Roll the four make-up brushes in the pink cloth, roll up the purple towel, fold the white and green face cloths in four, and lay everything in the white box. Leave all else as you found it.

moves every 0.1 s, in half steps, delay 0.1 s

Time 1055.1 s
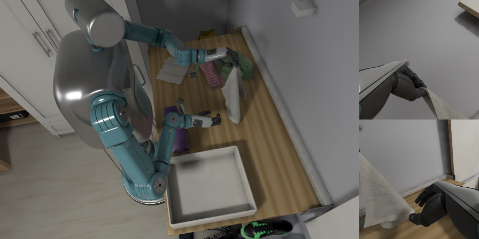C557 R519744409549554569583495445030t515524625i521569625m504570625e454721320 L544697442576564489436577503000t513462625i522452625m504451625e459705513

R507498478500488500500 L495500510500524500500
R508498480498490501500 L494500513500524500500
R506498481498490501500 L494498513500524500500
R506500481500488500500 L493498511500524500500
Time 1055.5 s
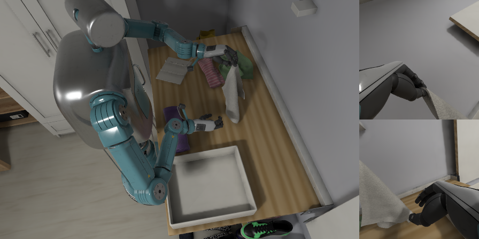C557 R520744405542555572588494453030t515524625i521569625m504570625e455716313 L542697444572564474438577516000t513462625i522452625m504451625e455701521

R507500483500488500500 L493500509500524500500
R509500484500488500500 L495502510501524502500
R512500487500488500500 L495502510501524502500e489464534
R516500486500488500500 L493502511500524500500e490464531
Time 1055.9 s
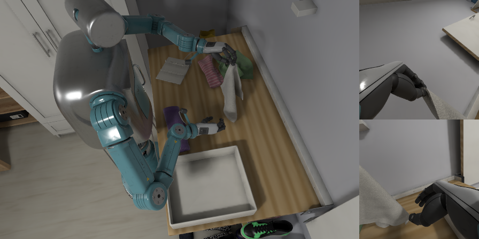C557 R521744402536554576591495460030t515524625i521569625m504570625e456710308 L541697445567564464441576525000t513462625i522452625m504451625e452695528

R516500486500488500500 L491500510500524500500
R516502486500488500500 L493500509498524501500
R517500488500488500500 L493498509498524501500
R517500489500488500500 L493500509500524500500
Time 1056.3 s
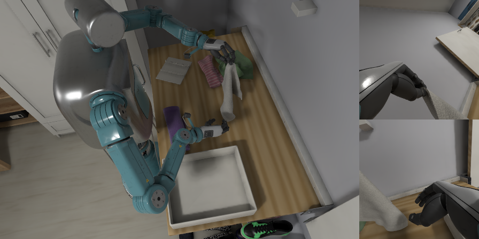C557 R524744399530554579595495468030t515524625i521569625m504570625e458706304 L539697446560564452446577535000t513462625i522452625m504451625e450688534

R518500491500488500500 L493500509500524500500
R517500494500488500500 L492500507501524502500
R516500496500488500500 L494500506501524502500
R516500498500490500500 L494500506500524500500
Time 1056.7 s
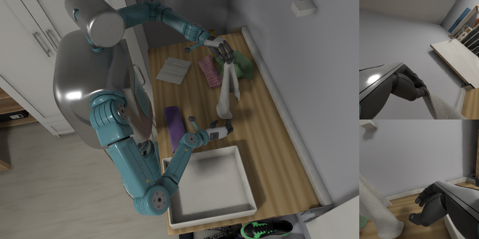C557 R527744398523554581597495476030t515524625i521569625m504570625e460702303 L537697448551564443452576544000t513462625i522452625m504452625e451680537

R516500503500490500500 L494500506500524500500
R517500505500488500500 L494500506500524500500
R517502505500488500500 L496500506500524500500
R517502507500488500500 L496500506501524502500
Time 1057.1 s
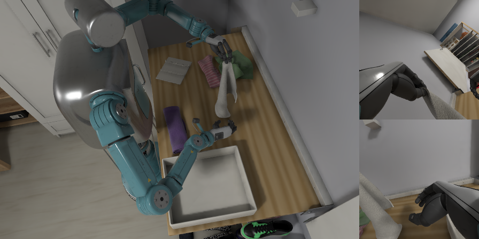C557 R531744399516554583599495484030t515524625i521569625m504570625e463701303 L535697449541564435461577551000t513462625i522452625m504452625e453673537

R514502510502488499500 L495500504501524502500
R515502512503488501500 L495500504500524500500
R515502514501488502500 L497500503500524500500
R519502517500488500500 L497500503501524502500
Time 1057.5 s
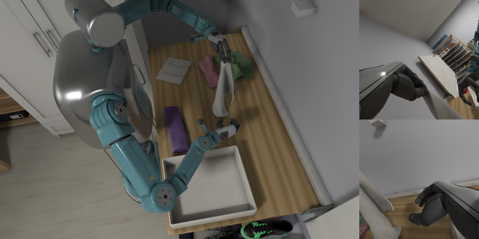C557 R534744401509553584600495493030t515524625i521569625m504570625e467699305 L534697450529564429470576557000t513462625i522452625m504452625e457670535

R517504517502488499500 L497500503500524500500
R517504517502490499500 L497500503500522500500
R514500516500492500500 L496500501500518500500
R511500513500494500500 L498500501500514500500
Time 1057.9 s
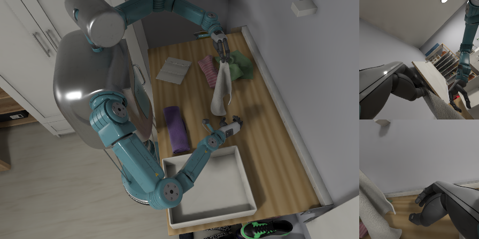C557 R537745405501553585600495502030t515524625i521569625m504570625e472699308 L533697450516564425480576561000t513462625i522452625m504452625e461668531

R505500507500496500500
hold
hold
hold
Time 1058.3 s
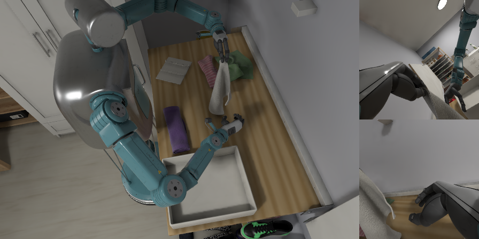C557 R538745406500553585600495503030t515524625i521569625m504570625e473698309 L532697450513564425482576562000t513462625i522452625m504452625e462669530

hold
hold
hold
hold
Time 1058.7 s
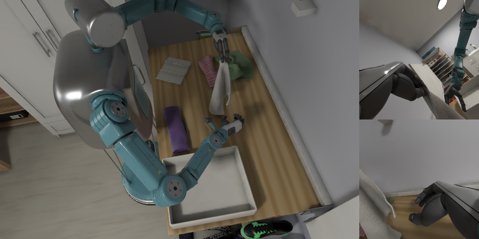C557 R538745406500553585600495503030t515524625i521569625m504570625e473698309 L532697450513564425482576562000t513462625i522452625m504452625e462669530

hold
hold
hold
hold
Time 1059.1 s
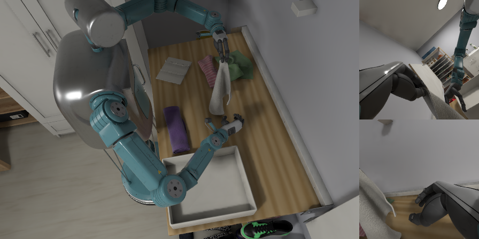C557 R538745406500553585600495503030t515524625i521569625m504570625e473698309 L532697450513564425482576562000t513462625i522452625m504452625e462669530

hold
hold
hold
hold
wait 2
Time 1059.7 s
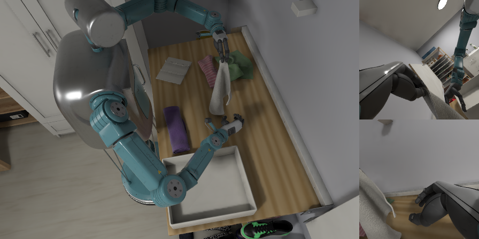C557 R538745406500553585600495503030t515524625i521569625m504570625e473698309 L532697450513564425482576562000t513462625i522452625m504452625e462669530

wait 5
R499500503
R497502510500504500500
R495504517503512501500
R492504526504520501500
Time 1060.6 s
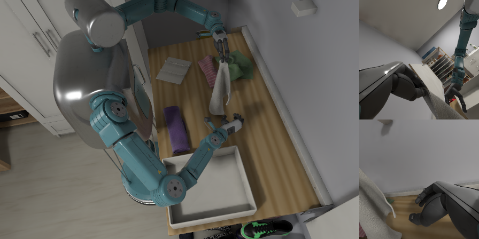C557 R537745407503552585600495500030t515524625i521569625m504570625e472701310 L532697450513564425482576562000t513462625i522452625m504452625e462669530

R491506533504524501500e480548526
R489506536504526501500e480550533
R489506536504528501500e478554540
R487510534504530499500e471556544
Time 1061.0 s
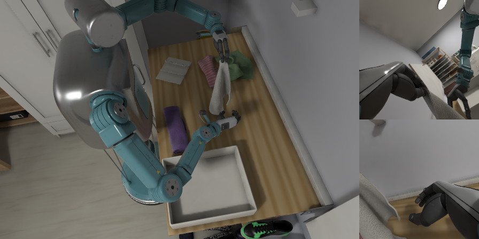C557 R536747415521549585598496479030t515524625i521569625m504570625e468711316 L532697450513564425482576562000t513462625i522452625m504452625e462669530

R484508533504528499500
R486506526504522499500
R490506519504516499500
R495504510
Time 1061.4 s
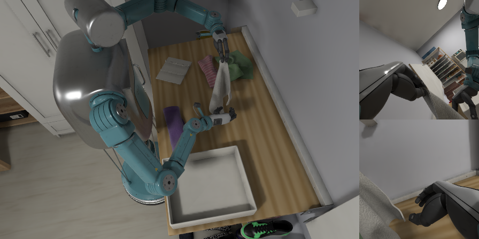C557 R533748420533547582593496465030t515524625i521569625m504570625e463720325 L532697450513564425482576562000t513462625i522452625m504452625e462668530

hold
hold
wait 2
R498502507503506501500
R497506516505512502500
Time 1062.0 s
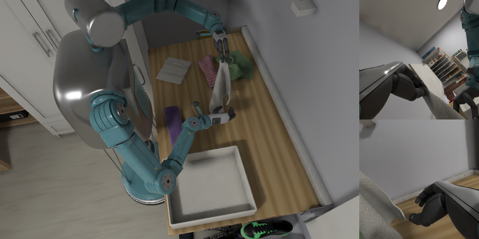C557 R534748421534546582593496463030t515524625i521569625m504570625e462721326 L532697450513564425482576562000t513462625i522452625m504452625e462668530

R499510528507516502500
R501512533506518500500
R504514535504514501500
R508514533504508501500
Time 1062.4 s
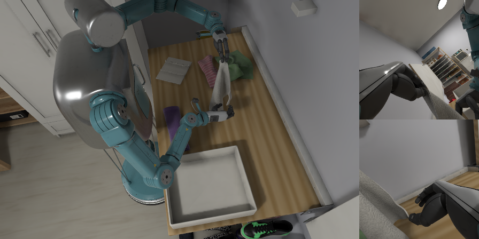C557 R534750426542543580589499454030t515524625i521569625m504570625e459727336 L532697450513564425482576562000t513462625i522452625m504452625e462668530

R513516529e510508535
R516516528
R519516529
R515516529
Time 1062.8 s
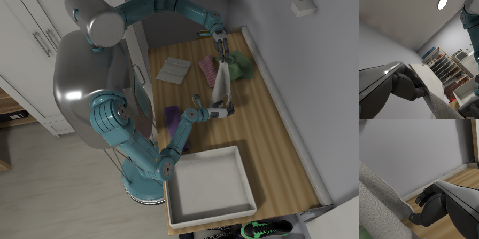C557 R537753432544542579588500452030t515524625i521569625m504570625e461728344 L532697450513564425482576562000t513462625i522452625m504452625e462669530

R511512524
R508508516
R505504509
hold
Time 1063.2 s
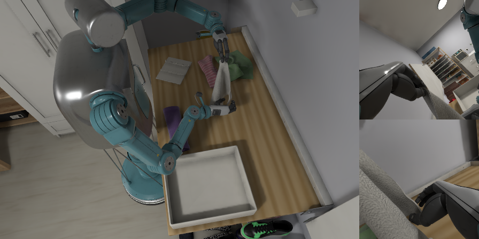C557 R539755437544542579588500452030t515524625i521569625m504570625e462729348 L532697450513564425482576562000t513462625i522452625m504452625e462669530

hold
R500500500
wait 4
Rt500505499i500497500m500496500
R502500499
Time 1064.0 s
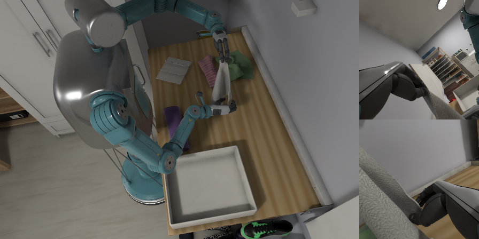C557 R539756437544542579588500452029t515525625i521568625m504569625e462729348 L532697450513564425482576562000t513462625i522452625m504452625e462669530

Rt500505500i500497501m500496501
Rt500501500i501500500m500501500
Rt500508498i500495499m500498499
Rt500501500i500498500m500498500
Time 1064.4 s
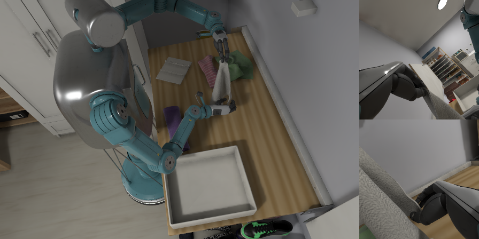C557 R539756437544542579588500452021t515530624i521565625m504566625e462729348 L532697450513564425482576562000t513462625i522452625m504452625e462669530

Rt500506498i500495499m500496499
R502500499t500498501i500500501m500499500
hold
Rt500505499i500496499m500498500
Rt500500501i500498500m500499501
